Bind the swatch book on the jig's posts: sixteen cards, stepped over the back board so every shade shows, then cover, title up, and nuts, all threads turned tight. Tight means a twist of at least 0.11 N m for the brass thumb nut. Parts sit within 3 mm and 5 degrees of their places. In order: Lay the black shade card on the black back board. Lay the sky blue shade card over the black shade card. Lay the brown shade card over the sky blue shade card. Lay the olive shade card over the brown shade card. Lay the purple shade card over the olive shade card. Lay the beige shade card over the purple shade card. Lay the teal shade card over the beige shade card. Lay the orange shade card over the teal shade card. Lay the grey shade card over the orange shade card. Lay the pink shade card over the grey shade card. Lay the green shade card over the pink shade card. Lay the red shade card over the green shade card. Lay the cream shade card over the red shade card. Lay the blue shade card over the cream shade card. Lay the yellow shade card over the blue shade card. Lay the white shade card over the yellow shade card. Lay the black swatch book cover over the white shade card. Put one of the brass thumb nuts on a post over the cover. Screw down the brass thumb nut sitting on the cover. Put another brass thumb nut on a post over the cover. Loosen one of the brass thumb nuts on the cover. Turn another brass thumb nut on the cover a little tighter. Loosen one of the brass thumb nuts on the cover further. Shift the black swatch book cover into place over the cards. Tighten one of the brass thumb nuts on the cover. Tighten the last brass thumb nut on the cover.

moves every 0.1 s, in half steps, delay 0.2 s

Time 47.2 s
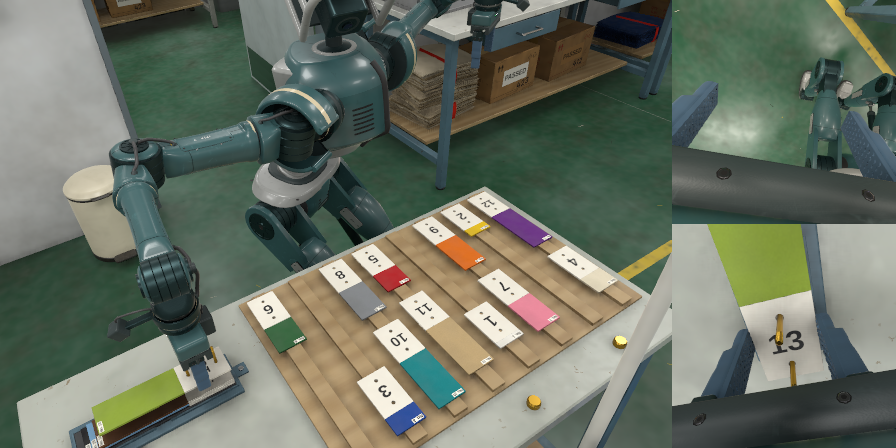C540 R437687377500600500446500584055e407629446 L591648589500600501453500412110e568627652

R500510500500500500511
hold
hold
hold
R500498500
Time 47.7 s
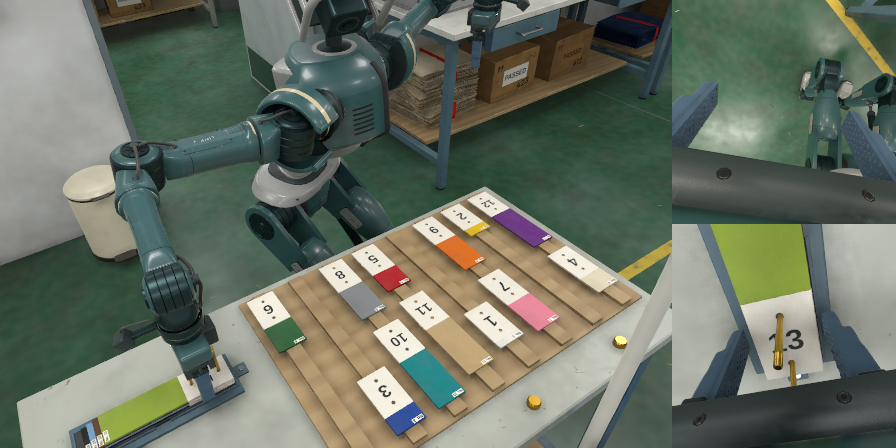C540 R437691377500600500447500584066e407630446 L591648589500600501453500412110e568627652

R500488500
R500476500
R500456500
R501438503
R515422511500496500500
R533416523501490498500e498492505
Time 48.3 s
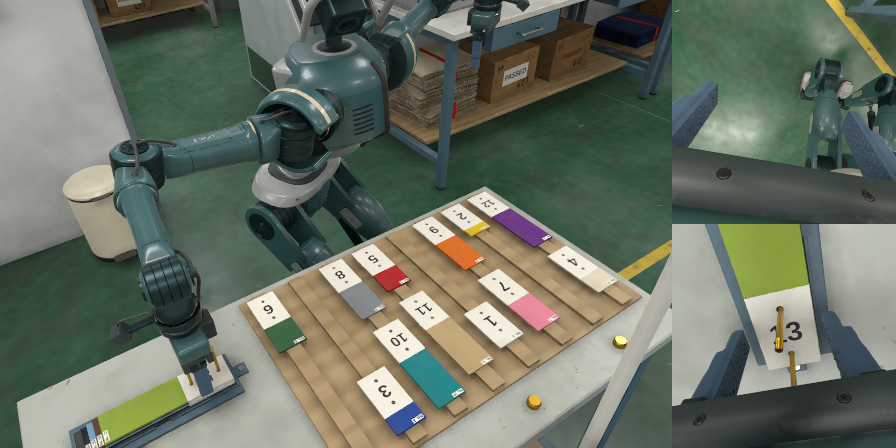C540 R437686377500600500446500584066e407629446 L591648589500600501453500412110e568627652

R562438547501480498500
R587470566500474500500
R602492577502470501500
R605500579503468499500e504508491
R606504581501468498500e511512481
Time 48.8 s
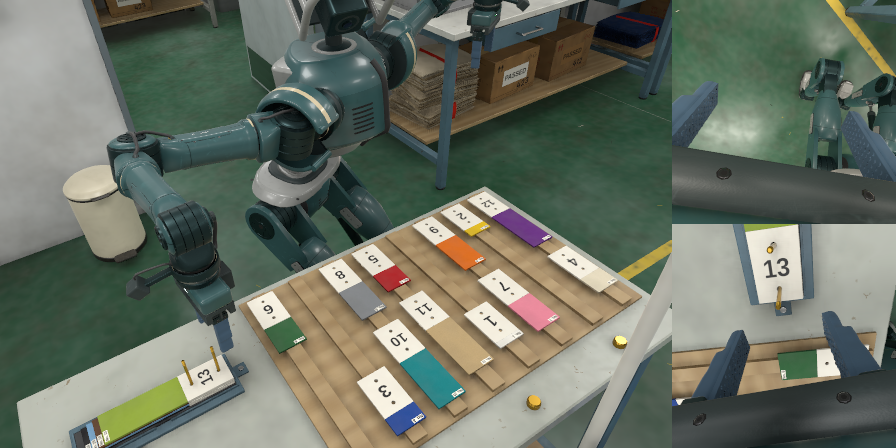C540 R452669388500600499434500575066e407626448 L591648589500600501453501412110e568627652

R606504581501470498500e517510470
R606504581503470499500e527506457
R606506581503468499500e539510445
R606506581503468499500e553514434
R606504581501468498500e569524423
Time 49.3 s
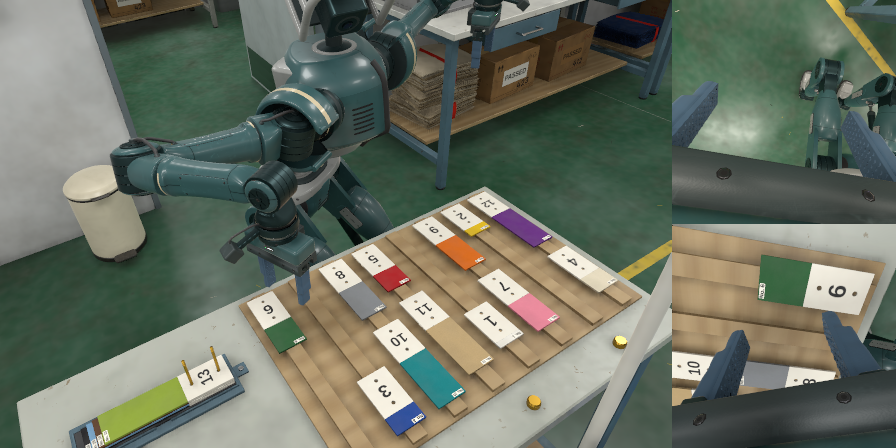C540 R479670410500600500416500554066e413628438 L591648589500600501453501412110e568627652

R606504581501468498500
R606504581503468499500
R606504583503470499500
R605504583503470499500
R603504580503470499500
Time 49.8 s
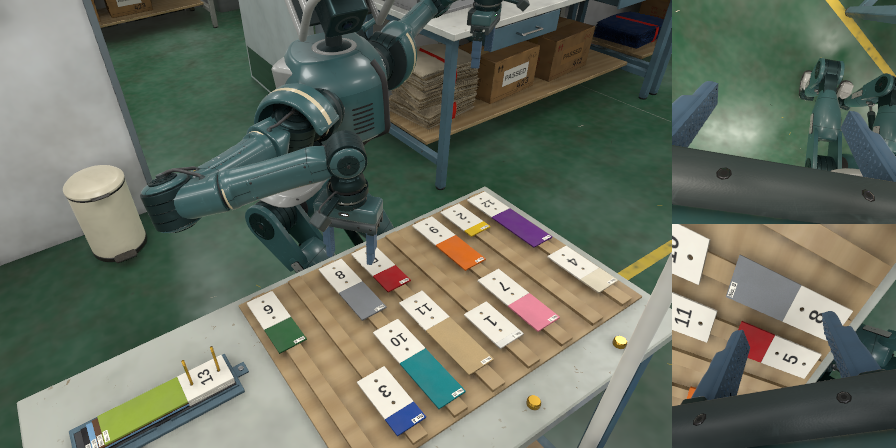C540 R506670431499600500404500527066e439636417 L591648589500600501453501412110e568627652

R604504581503468499500e663530466
R604504582501468498500e654494487
R602504582501470498500e642470501
R602504582501470498500e633458515 Le498502499
R603504580501470498500e631466529
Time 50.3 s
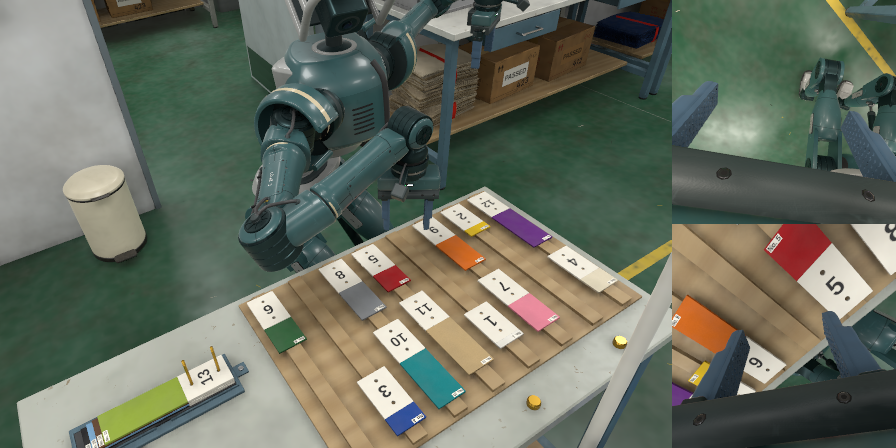C540 R531671450499600500400499501066e473642409 L591648589500600501453501412110e568626652

R603506580501468498500e627480540
R603512580501468498500
R602518577501468498500
R597522573501470498500
R585530565501474498500
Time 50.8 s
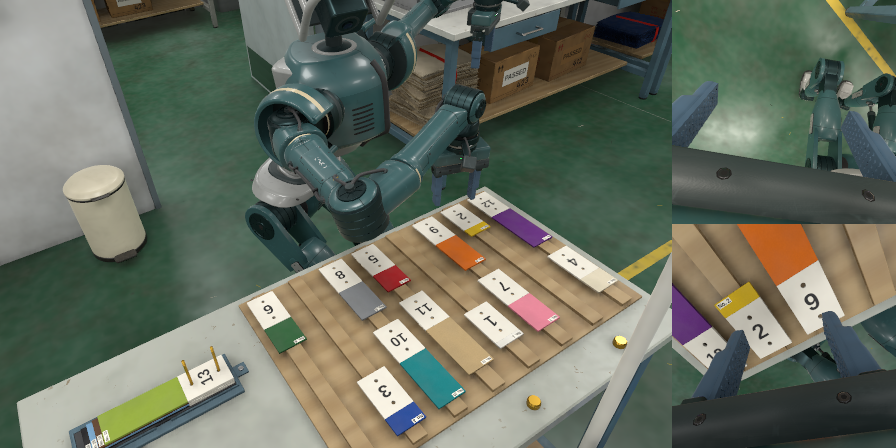C540 R560673474499600499404499471066e514635421 L591648589500600501453501412110e568627652

R574536556501476498500
R557542540501480498500
R539544526501484498500
R522538514503490499500
R510530507501494498500
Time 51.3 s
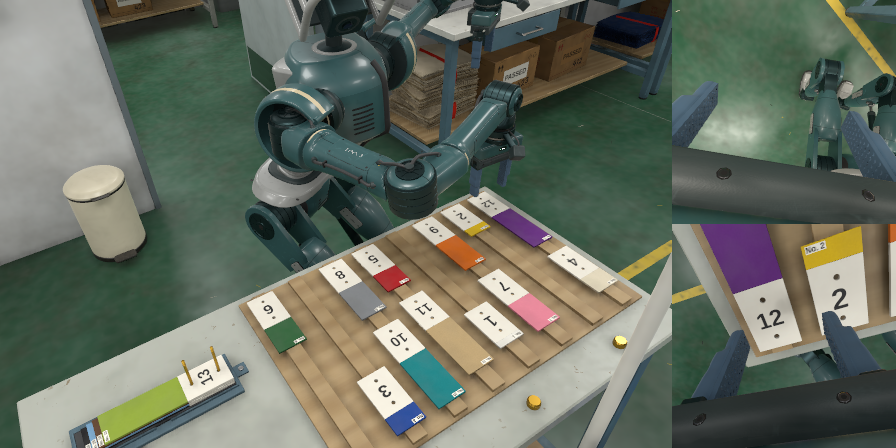C540 R578680488499600499412499452066e529638433 L591648589500600501453501412110e568627652

R504516502501498498500
R501506498
hold
hold
R498514499
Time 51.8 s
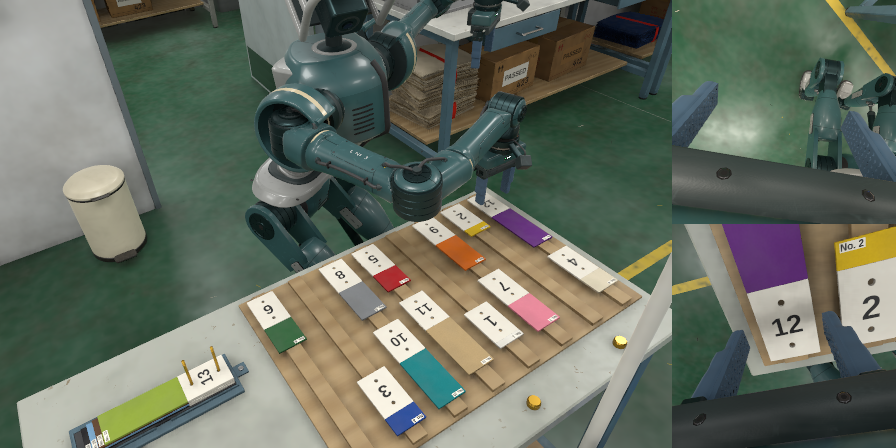C540 R581687490500600500415500448066e531641435 L591648589500600501453500412110e568627652

R499526497500498500500
R499532497
R500528500
R500518500
R500508500500500500460
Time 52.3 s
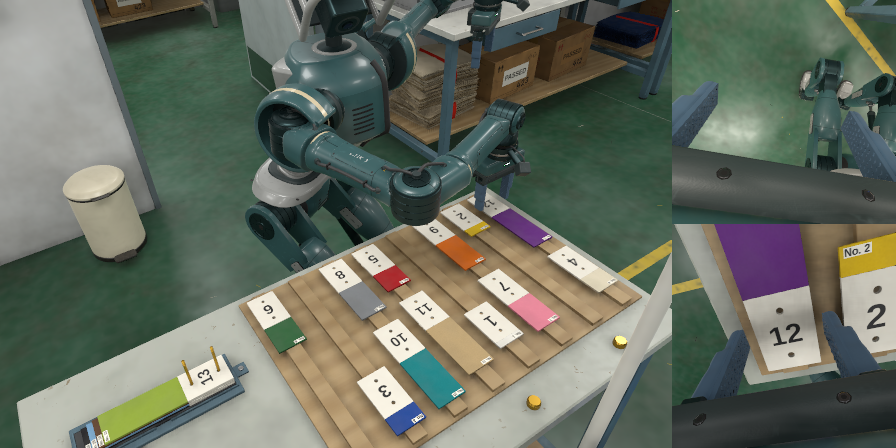C540 R581691490500600500415500447066e530644434 L591648589500600501453500412110e568627652

R500504500500500500460
R500502500500500500460
R500500500500500500460
R500500500500500500490
R500500500500500500490
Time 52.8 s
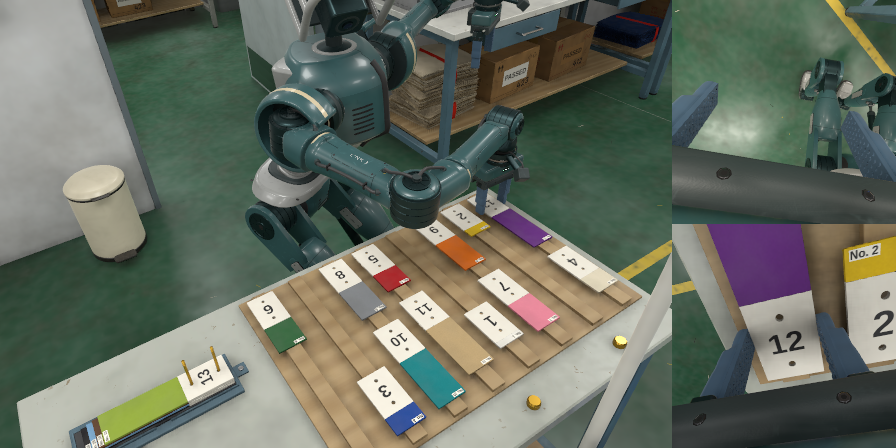C540 R581694490500600500415500447055e530645434 L591648589500600501453500412110e568627652

R500500500500500500490
hold
R500498500
R500488500
R498474499500502500500
R495454498500506500500
R489438491500512500500
R471426476500518500500
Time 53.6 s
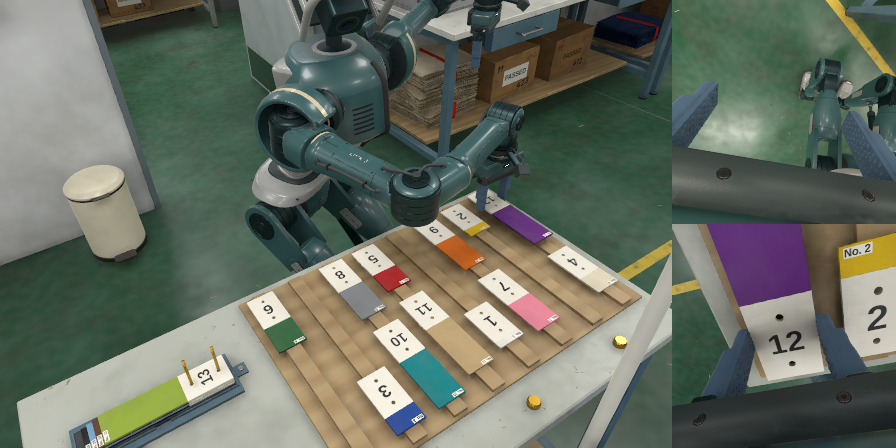C540 R581688489500600500414500449055e530642434 L591648589500600501453500412110e568627652

R450422459500524500500e457454459
R425434441500528500500e431444444
R409452429499530502500e409458434
R401474422501532503500
R396490418501532503500
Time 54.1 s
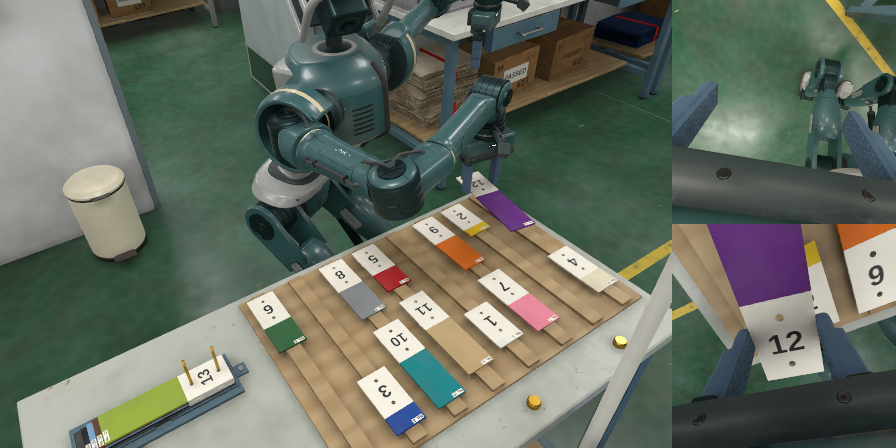C540 R568672479501600500406501466055e521633426 L591648589500600501453500412110e568627652

R394496417499532502500
R394498419499530502500
R394500419499530502500
R394502419499532502500
R393502416499532502500
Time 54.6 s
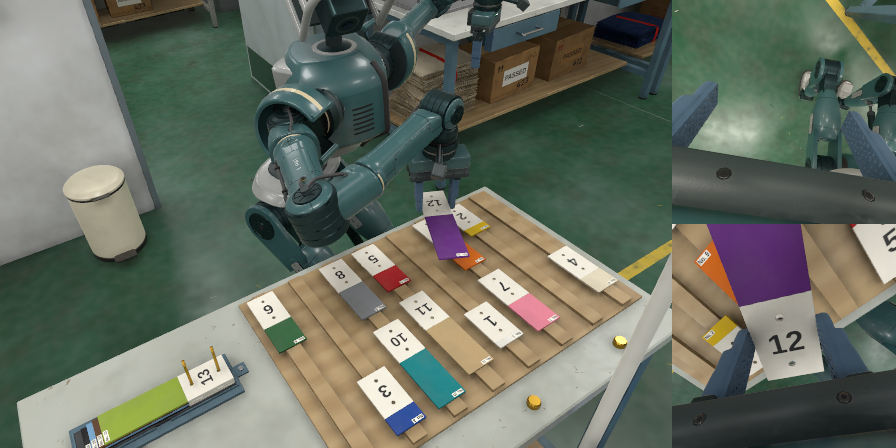C540 R538669456501600500400501497055e481633409 L591648589500600501453500412110e568627652

R393502416501532503500
R394500417499530502500
R394500417499530502500
R393500416499532502500
R393500416499532502500
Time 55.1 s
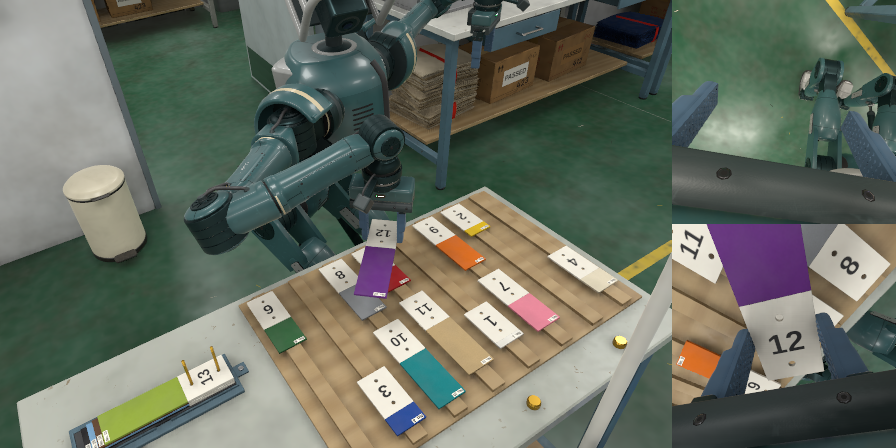C540 R513670436501600500403501522055e448636413 L591648589500600501453500412110e568627652

R394500419499530502500
R393500416499532502500e411492579
R392500418498532504500e427466577
R393500416497530503500e440444577
R394498417497530501500e455444568
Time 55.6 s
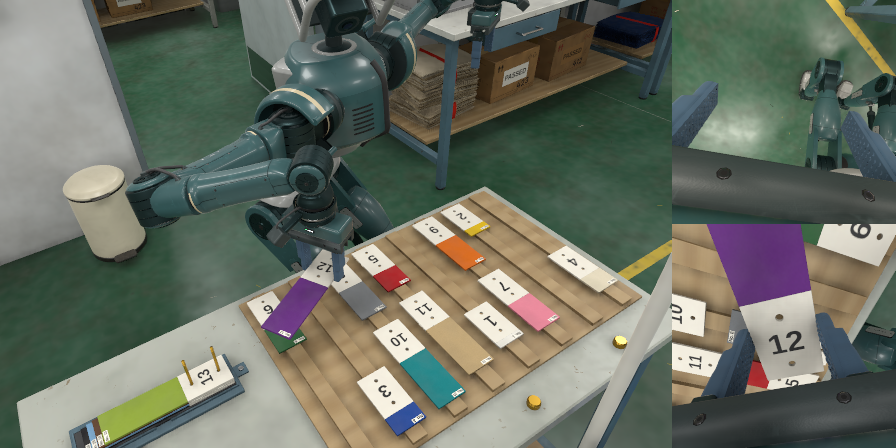C540 R485670415501600501413500550055e417637432 L591648589500600501453500412110e568627652

R394498417497530501500
R394500419497530501500
R396502419499530502500
R405502428499528502500e498498504
R417506435499524502500e502504495
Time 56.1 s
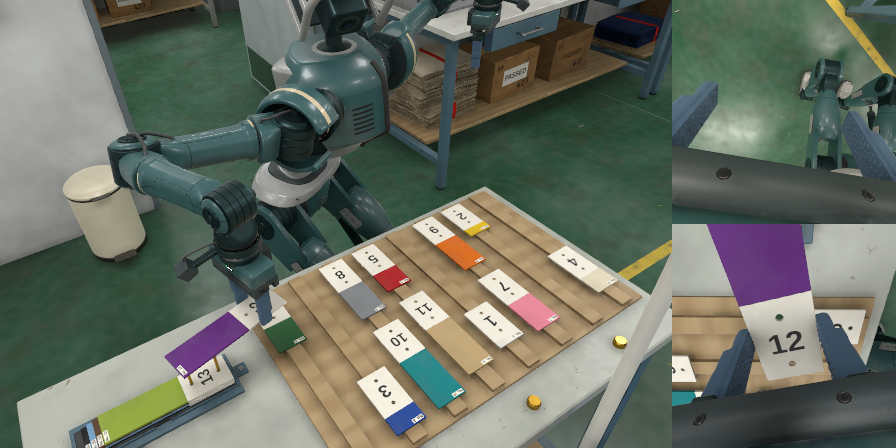C540 R458670393501600500430500572055e407627447 L591648589500600501453500412110e568627652

R432510446499520502500
R447514457499514502500
R463516471499510502500
R479516482
R491510492499502502500
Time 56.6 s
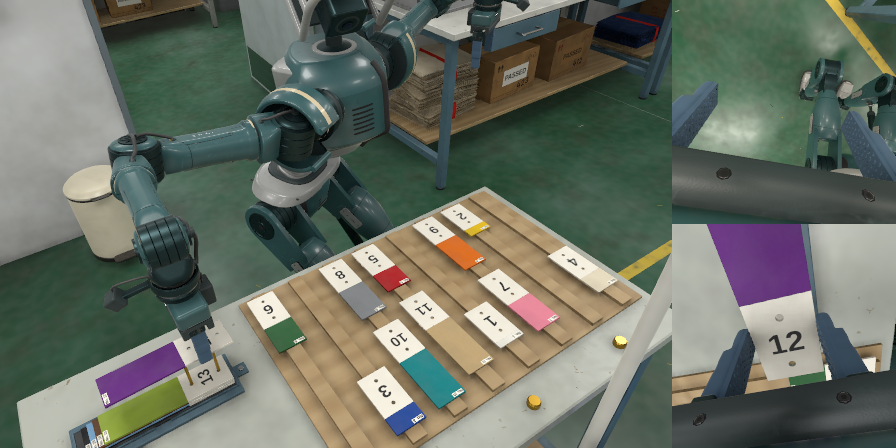C540 R439672379501600501445500583055e407627446 L591648589500600501453500412110e568627652

hold
hold
hold
R500502500
R500506500
R500508500
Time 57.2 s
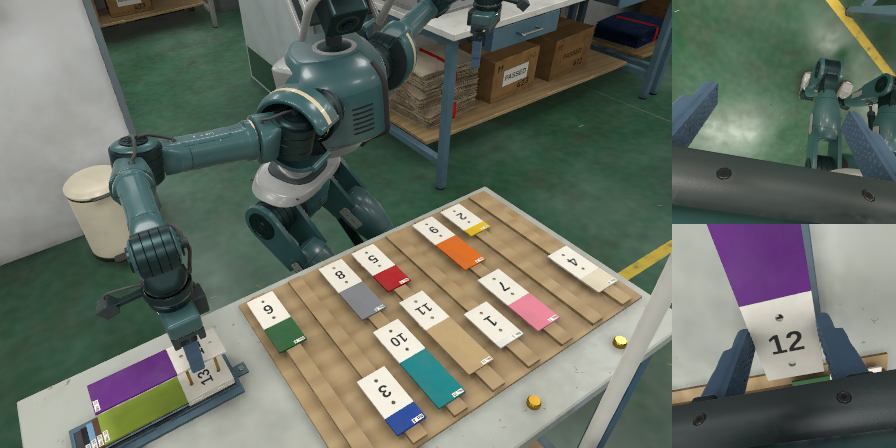C540 R437674377500600500446500584055e408627446 L591648589500600501453500412110e568627652

R500510500
R500512500
R500512500
R500510500
R500506500
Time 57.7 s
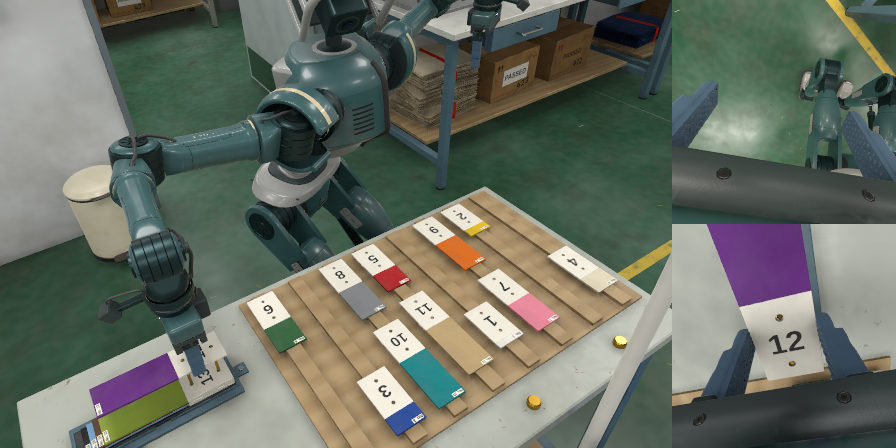C540 R437677377500600500446500584055e407627446 L591648589500600501453500412110e568627652

hold
hold
R500502500
R500510500
R500522500
R500540500
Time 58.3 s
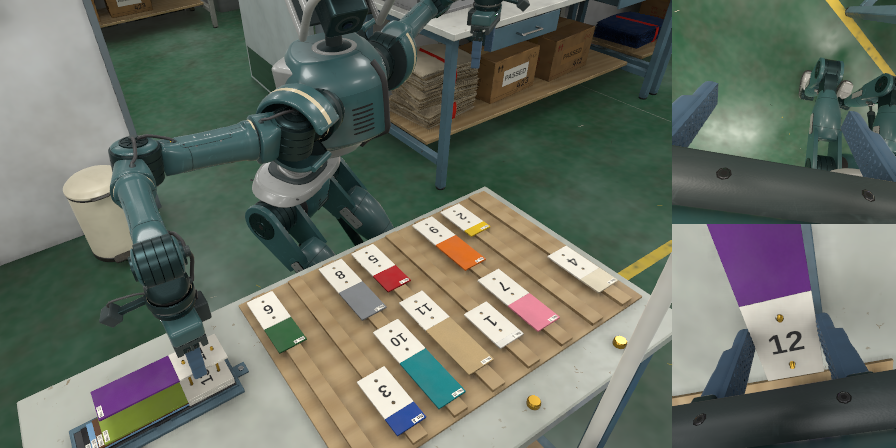C540 R437678377500600500446500584055e407627446 L591648589500600501453500412110e568627652

R499552502e497514503
R500548500
R500536500
R500520500
R500508500498500499511
